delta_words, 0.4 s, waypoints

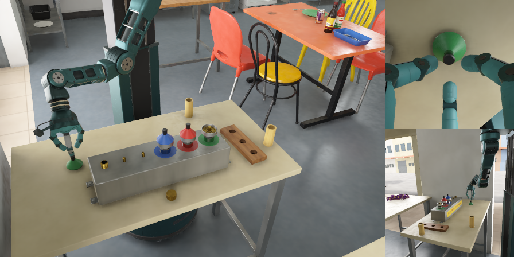R -411 745 882, 0 100 0, -38 0 92, 33, tips 0 -25 153, 21 12 152, -21 12 152. Base. Camera 831, 2 59 81, 100 -3 0

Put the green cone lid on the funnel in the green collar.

R right 1 down 33 near 1 tipleft 1 close 16t500511500i491495500m509495500 B500500500
